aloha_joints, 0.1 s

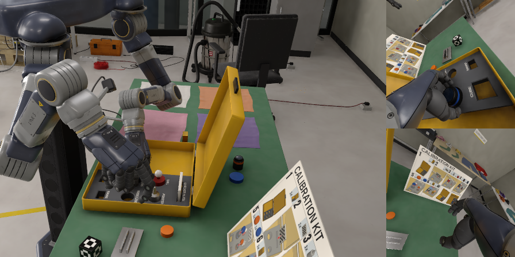R joints 65 65 -31 87 54 -103 -9, 481 -471 292, 0 0 -100, 100 0 0, 62, tips 15 8 125, 23 85 125, 6 85 125, -10 40 66, -22 39 60. L joints -1 31 -76 103 13 -76 30, 298 -155 47, 0 0 -100, -57 82 0, 58, tips 15 -10 124, 24 -83 125, 7 -83 125, -10 -40 66, -21 -39 59. Torso joints 584. Base. Camera 801 -965 771, -31 81 -50, 92 39 6
[-0.010, 0.541, -1.329, 1.795, 0.229, -1.322, 0.520, 0.61, 0.015, -0.010, 0.124, 0.024, -0.083, 0.125, 0.007, -0.083, 0.125, -0.010, -0.040, 0.066, -0.021, -0.039, 0.059, 1.135, 1.139, -0.533, 1.524, 0.936, -1.801, -0.157, 0.64, 0.015, 0.008, 0.125, 0.023, 0.085, 0.125, 0.006, 0.085, 0.125, -0.010, 0.040, 0.066, -0.022, 0.039, 0.060, 0.584, 0.000, 0.000, 0.000]

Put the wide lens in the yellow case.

[-0.025, 0.557, -1.313, 1.807, 0.241, -1.345, 0.525, 0.61, 0.015, -0.010, 0.124, 0.024, -0.083, 0.125, 0.006, -0.083, 0.125, -0.010, -0.040, 0.066, -0.021, -0.039, 0.059, 1.135, 1.139, -0.533, 1.524, 0.936, -1.800, -0.158, 0.65, 0.015, 0.009, 0.125, 0.023, 0.085, 0.125, 0.006, 0.085, 0.125, -0.010, 0.040, 0.066, -0.022, 0.039, 0.060, 0.584, 0.000, 0.000, 0.000]
